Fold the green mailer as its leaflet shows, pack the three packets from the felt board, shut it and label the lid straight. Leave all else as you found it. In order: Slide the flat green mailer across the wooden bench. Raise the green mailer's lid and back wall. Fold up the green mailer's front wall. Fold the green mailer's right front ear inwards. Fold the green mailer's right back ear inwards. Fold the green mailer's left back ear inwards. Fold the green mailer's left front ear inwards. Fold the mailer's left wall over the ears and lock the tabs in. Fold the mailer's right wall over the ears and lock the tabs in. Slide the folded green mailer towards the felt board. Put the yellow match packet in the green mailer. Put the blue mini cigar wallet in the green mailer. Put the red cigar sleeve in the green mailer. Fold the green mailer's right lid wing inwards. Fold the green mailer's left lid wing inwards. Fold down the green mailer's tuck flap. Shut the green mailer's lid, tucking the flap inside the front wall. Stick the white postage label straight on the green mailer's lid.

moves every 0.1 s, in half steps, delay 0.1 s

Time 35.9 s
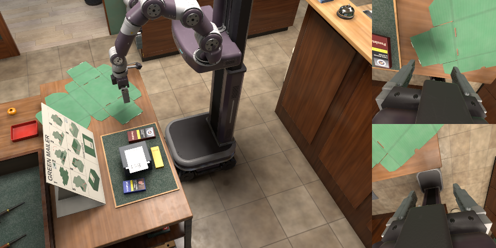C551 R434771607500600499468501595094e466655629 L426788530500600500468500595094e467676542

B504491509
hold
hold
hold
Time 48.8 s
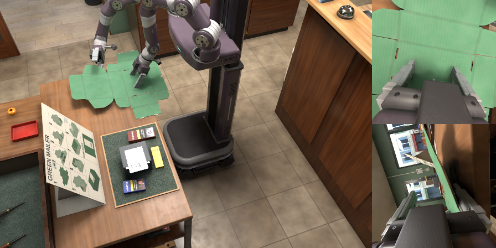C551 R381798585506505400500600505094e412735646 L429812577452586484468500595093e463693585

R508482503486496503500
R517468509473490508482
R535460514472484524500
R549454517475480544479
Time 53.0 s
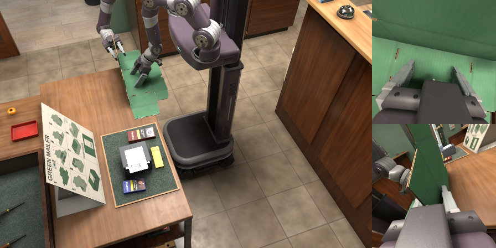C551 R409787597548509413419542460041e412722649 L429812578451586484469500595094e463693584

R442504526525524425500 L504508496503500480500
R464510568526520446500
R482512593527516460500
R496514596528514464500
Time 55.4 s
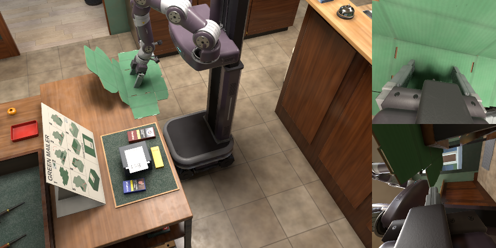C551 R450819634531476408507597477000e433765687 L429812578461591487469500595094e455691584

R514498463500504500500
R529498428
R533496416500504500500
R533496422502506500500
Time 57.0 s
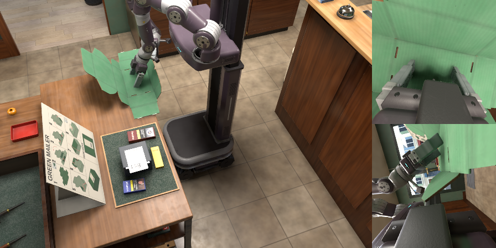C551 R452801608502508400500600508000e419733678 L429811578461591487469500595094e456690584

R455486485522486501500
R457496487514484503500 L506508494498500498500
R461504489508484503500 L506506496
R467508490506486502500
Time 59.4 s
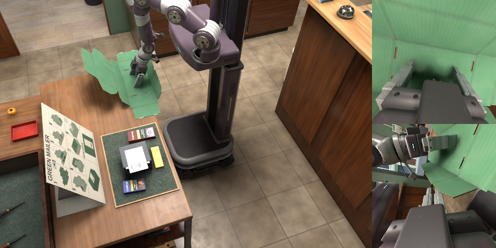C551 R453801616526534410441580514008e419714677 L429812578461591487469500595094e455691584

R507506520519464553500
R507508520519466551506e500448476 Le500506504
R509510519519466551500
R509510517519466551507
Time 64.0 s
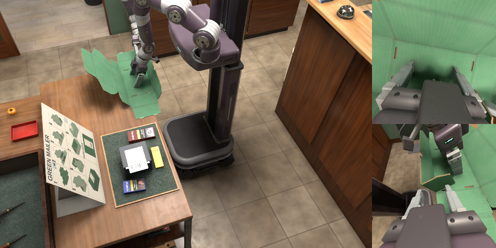C551 R439805616520566428405496470056e419696660 L429812578461591487468500595094e456691584

R400492528530516500500
R391494513522514499493
R392496503518512499500
R390498499516510501495
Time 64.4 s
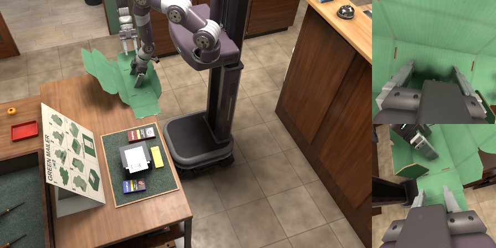C551 R417804621514579440402503481045e420689655 L429812578461591487468500595094e456691584

R393502487512506503500
R393504477506504502500
R398506467
R410508460
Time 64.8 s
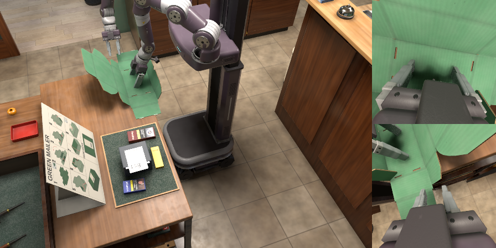C551 R394804618512583445401504485040e417695649 L429812578461591487469500595094e456691584

R449510445
R492510437
R527506460498500502500
R546502495496498500512
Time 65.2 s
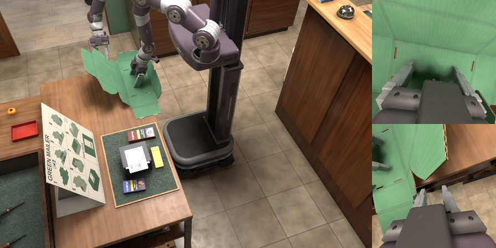C551 R385806607511583445401504485040e415699642 L429812578461591487469500595094e456691584

R551498513494496500500 L504506496
R553500513494494500513
R546498501488490497500
R543500485480484495515
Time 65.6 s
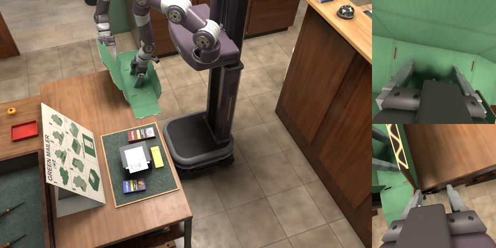C551 R396807609513581442402503482065e416697645 L429812578461591487469500595094e456691584

R540498473474484494500
R540498469472486492500
R534496464472490492500
R527496462472494492500
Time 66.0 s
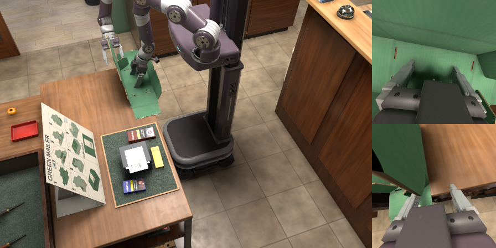C551 R404807604524568431405504471079e414703646 L429812578461591487469500595094e456691584

R518494463474498492500
R516494467477500490500
R516494473483502487500
R515494479491502481483
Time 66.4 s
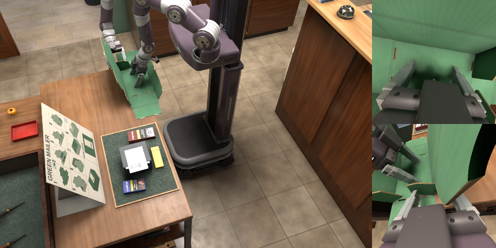C551 R407806597530552420405505468080e413710645 L429812578461591487469500595093e456691584

R509492489500502474500
R502494494504502470464
R498496496503500478500
R500498498503500488466
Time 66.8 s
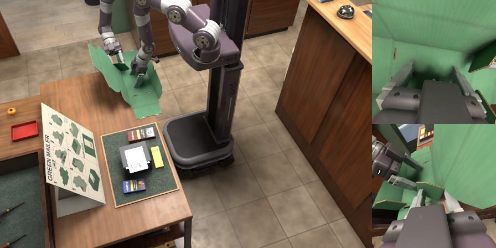C551 R408804595538546420408522469033e412714644 L429812578461591487469500595094e456691584

R500498498
hold
R506498498500500498500
hold
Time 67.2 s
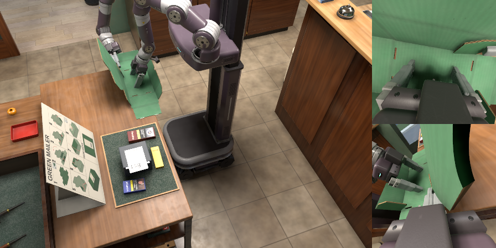C551 R408805595539545420408525469004e412715644 L429812578461591488469500595094e456690584

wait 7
R506498498500500502500
R506498502499500508530
R505500512503498518500
R500502526508498527540
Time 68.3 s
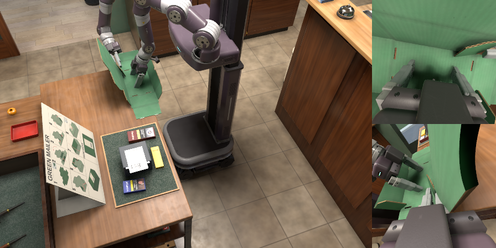C551 R408805596536548420407519469035e412713644 L429812578461591487469500595094e456690584

R495502542520496531521
R493496554530500532506 L503502492498502500500
R511474549525524520500 L506484470498516502500
R534452538514548505500 L513464447500532502492
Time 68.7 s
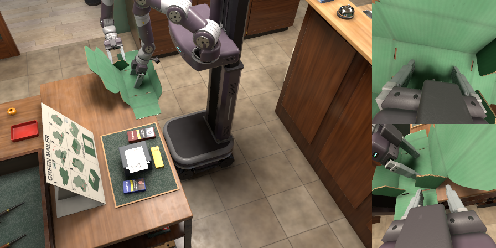C551 R407803606520566427403504477058e416699649 L430811575460591489474500597094e455689581

R546442535506560496500 L520460435504548504500
R548440529504564496500 L522468431506560506487
R543448511504562496500 L520478431505564508500
R537458488504562494500 L517480429507564508488
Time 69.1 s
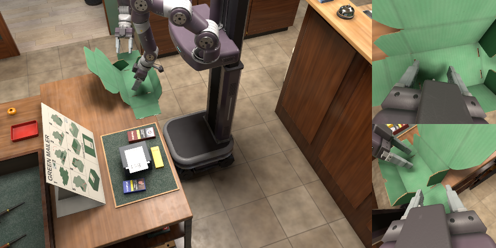C551 R417791612487569428403506523058e426682654 L434804561456589509516497599073e456684556

R529472458502562494500 L509488424508564507500
R526482440504564494500e542480380 L501494418508566507492
R524486431506564496500 L498498414505566508500
R522486433506562498500 L499498416505564508493
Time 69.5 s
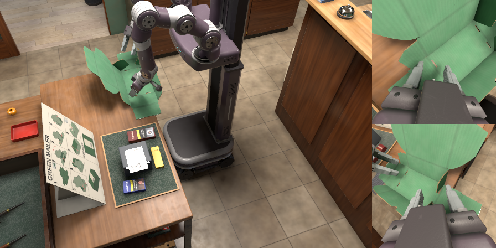C551 R422787601460572443424508565058e435677631 L434802544462586534560495580053e463684528

R522498439508560497500 L497500418505562508500
R520518443512558493512e622494382 L491502421504558506494e509520458
R517552451519552487500 L462504437502540502500e494540468
R517580461521542479522 L431508453500522500500
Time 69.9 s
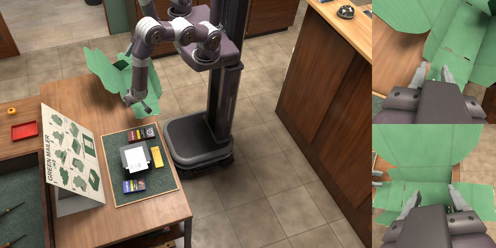C551 R427791589445578471458504591070e457677604 L431803527474583549586496551040e466691515

R506596476520524477500 L410510470
R499596490513510479500 L409510486500502502500
R498568500507502486500 L428510521
R502534502502500494500 L454510553
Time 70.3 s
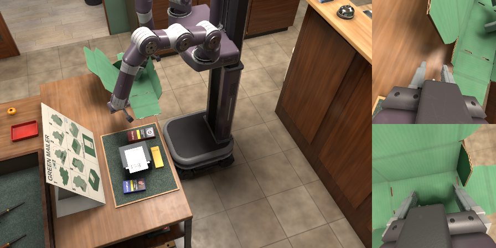C551 R427810585454588487469498595092e454690593 L413805523477583551588496547040e459701516

R504516502 L481504547
R504512502
R502508502
L500500504500500500500
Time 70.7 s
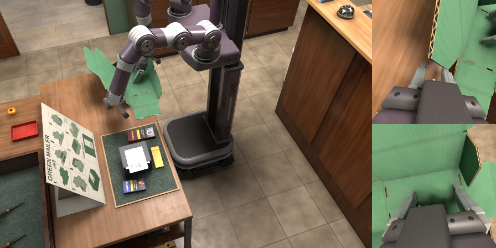C551 R427812585454588486469499595092e453692592 L410806529476583550588497548040e457701520

hold
hold
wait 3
L500496504
hold
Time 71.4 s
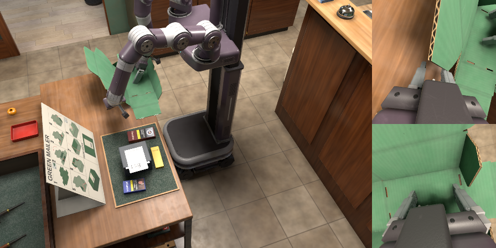C551 R427812585455588485469500595092e453692593 L410806529476583550588496548040e457701520

L502498502
hold
hold
L526498508502502500500
L549498513504504502512
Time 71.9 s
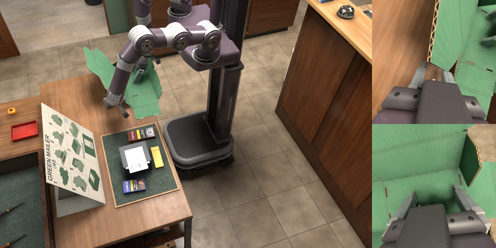C551 R427812585455588485469500595092e453692593 L411806529476583550588497547040e457700520

L555496514504506502500
L551498515506506502518
L538500525512510505500
L526500534518514507515
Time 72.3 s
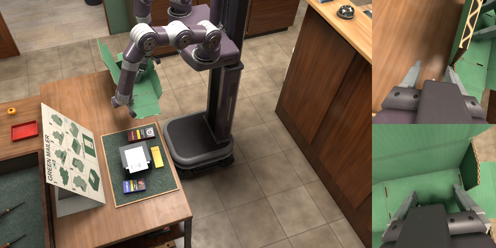C551 R427812585455588485469500595092e453692593 L421806533476580555590497544065e460698517

L519498545523516510500
L513496551525514510500
L505496548527510510500
L499496546527506510500
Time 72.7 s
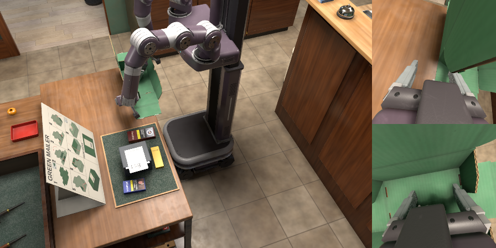C551 R427812585455588485469500595092e453692593 L425806542478568570594496533080e459704516

L495496540525502510500
L494494536524500506497
L496492532520498497500
R500506502502498500503 L498492528519498491486
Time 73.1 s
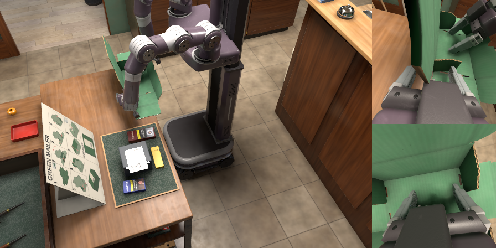C551 R427812585455588486469500595091e453692593 L424805549476552582595495531077e457711515

L499494518515500481500
R502506502 L497494508512500475470
L496496504507500478500
L496498504503500486465
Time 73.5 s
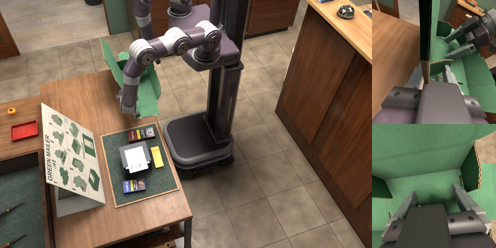C551 R427812585455588485469500595093e453692593 L423804552482545588593478530033e456715516

L498500502
hold
hold
L501498508498500496500
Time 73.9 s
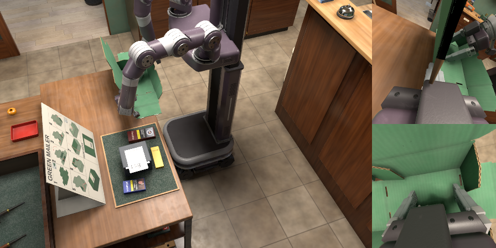C551 R428812585456588485468500595093e453692593 L423804551483544588592475530004e456716516

hold
hold
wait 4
L504498506496500500500
L506498504494500506530
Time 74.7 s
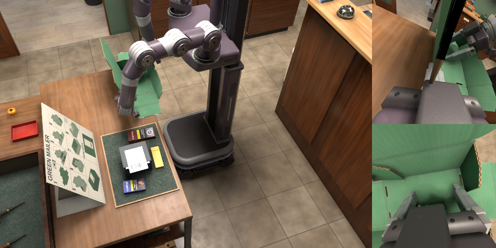C551 R428812585456588485468500595093e453692593 L422804551483544588592475530004e456715516

L512500495485502511500
L513502479475502516532
L519502461461504514500
L527500450453504509500
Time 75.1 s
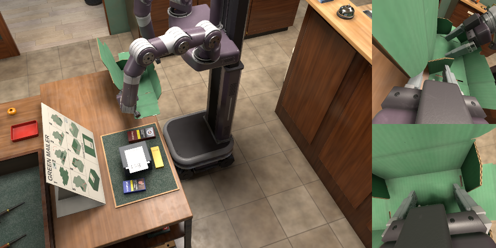C551 R427812585455588485468500595093e453692593 L425804548479553582594488531056e458708515

L553494449456502503500
L579490455464502500494
L596490470472502498500
L601494486478502497489
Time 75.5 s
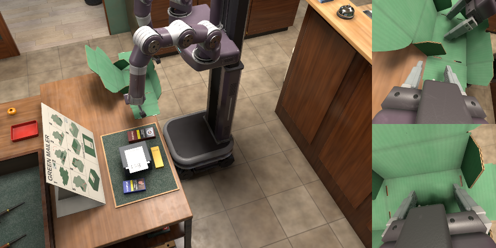C551 R427812585455588485468500595093e453692593 L438803538478574564595501532056e466693512

L604496497482500497500
L606498501484500497485
L606500511488502497500
L601504523492502497500
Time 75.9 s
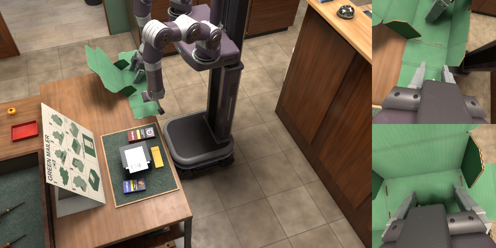C551 R427812585455588485468500595093e453692593 L460803537479581554595504532041e476687508

L594508532
L581510541e530520472
L544510557e496524496
L506510565
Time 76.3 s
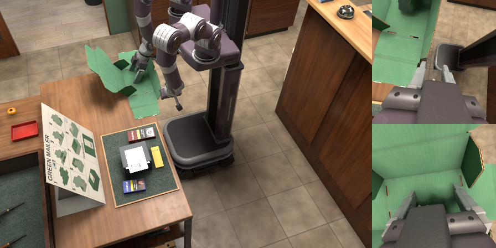C551 R427812585455588485468500595093e453692593 L479804545479583552595504532041e482690504

L471508538504502500500
L452502505508500503523
L452500497514500505500
L457498507520500507531
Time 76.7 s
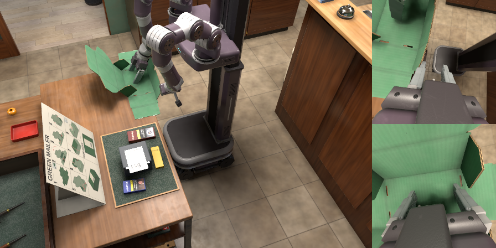C551 R427812585455588485468500595094e453692593 L472806550479580556595504531063e474693508

L461498521524500508500
L464498530526500508500
L472496534528500508500
L478496537527500510500
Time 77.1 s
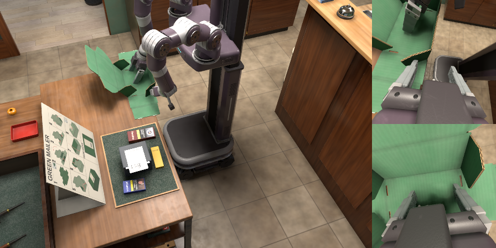C551 R427812585455588485468500595094e453692593 L464806555475568569595503531080e470700507

L484496537525500510500
L488494533521500509497
L488494525515500513500
L489492519511500521500
